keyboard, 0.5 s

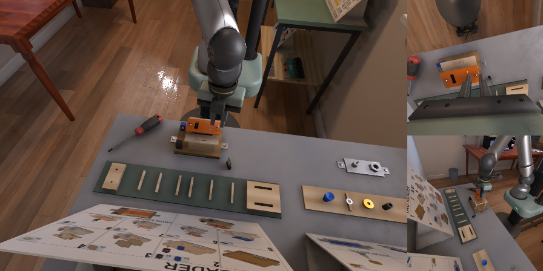R 55 477 403, 0 100 0, 97 0 -26, 17. Camera 1359, 2 80 59, 100 -3 0

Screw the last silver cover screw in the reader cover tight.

> d1 f12 x3
